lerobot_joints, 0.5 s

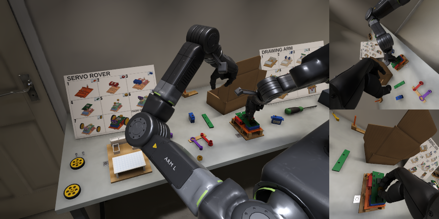R joints 118 61 -114 133 61 -94 112, 420 -290 89, -1 0 -100, 75 -66 -1, 8, tips 17 34 125, 24 58 125, 7 56 124, -10 40 66, -21 39 59. L joints 96 7 -49 89 90 -91 -29, 438 -91 301, 29 -8 -95, 26 97 0, 22, tips 15 -21 124, 16 -72 125, 6 -44 74, -10 -40 66, -22 -39 59. Torso joints 225. Base. Camera -22 424 667, 70 -42 -57, -54 -84 -4
{"right_j1.pos": 117.9, "right_j2.pos": 61.2, "right_j3.pos": -113.6, "right_j4.pos": 132.6, "right_j5.pos": 60.6, "right_j6.pos": -93.9, "right_j7.pos": 112.2, "right_grip.pos": 9, "right_thumb_x.pos": 17.1, "right_thumb_y.pos": 33.8, "right_thumb_z.pos": 124.9, "right_index_x.pos": 23.8, "right_index_y.pos": 58.2, "right_index_z.pos": 125.3, "right_middle_x.pos": 6.6, "right_middle_y.pos": 56.3, "right_middle_z.pos": 124.3, "right_ring_x.pos": -9.6, "right_ring_y.pos": 40.0, "right_ring_z.pos": 66.5, "right_little_x.pos": -21.4, "right_little_y.pos": 39.0, "right_little_z.pos": 59.1, "left_j1.pos": 96.2, "left_j2.pos": 6.6, "left_j3.pos": -48.8, "left_j4.pos": 88.9, "left_j5.pos": 89.8, "left_j6.pos": -90.5, "left_j7.pos": -28.8, "left_grip.pos": 23, "left_thumb_x.pos": 15.0, "left_thumb_y.pos": -21.0, "left_thumb_z.pos": 124.4, "left_index_x.pos": 15.5, "left_index_y.pos": -71.9, "left_index_z.pos": 125.1, "left_middle_x.pos": 6.4, "left_middle_y.pos": -43.7, "left_middle_z.pos": 73.9, "left_ring_x.pos": -10.2, "left_ring_y.pos": -40.1, "left_ring_z.pos": 66.0, "left_little_x.pos": -21.7, "left_little_y.pos": -39.0, "left_little_z.pos": 59.3, "t1.pos": 224.6, "forward.pos": 0.0, "left.pos": 0.0, "turn_left.pos": 0.0}

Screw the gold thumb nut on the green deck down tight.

{"right_j1.pos": 117.6, "right_j2.pos": 81.5, "right_j3.pos": -112.1, "right_j4.pos": 130.1, "right_j5.pos": 69.7, "right_j6.pos": -56.8, "right_j7.pos": 39.0, "right_grip.pos": 8, "right_thumb_x.pos": 15.4, "right_thumb_y.pos": 35.1, "right_thumb_z.pos": 124.8, "right_index_x.pos": 23.8, "right_index_y.pos": 57.5, "right_index_z.pos": 125.7, "right_middle_x.pos": 6.5, "right_middle_y.pos": 57.2, "right_middle_z.pos": 125.0, "right_ring_x.pos": -9.6, "right_ring_y.pos": 40.1, "right_ring_z.pos": 66.6, "right_little_x.pos": -21.2, "right_little_y.pos": 39.0, "right_little_z.pos": 59.2, "left_j1.pos": 96.0, "left_j2.pos": 6.7, "left_j3.pos": -48.8, "left_j4.pos": 88.7, "left_j5.pos": 89.8, "left_j6.pos": -90.5, "left_j7.pos": -29.1, "left_grip.pos": 23, "left_thumb_x.pos": 15.1, "left_thumb_y.pos": -20.8, "left_thumb_z.pos": 124.4, "left_index_x.pos": 15.5, "left_index_y.pos": -71.1, "left_index_z.pos": 125.1, "left_middle_x.pos": 6.4, "left_middle_y.pos": -43.9, "left_middle_z.pos": 74.0, "left_ring_x.pos": -10.2, "left_ring_y.pos": -40.2, "left_ring_z.pos": 65.8, "left_little_x.pos": -21.5, "left_little_y.pos": -38.9, "left_little_z.pos": 59.2, "t1.pos": 225.2, "forward.pos": -0.1, "left.pos": -0.1, "turn_left.pos": 0.0}
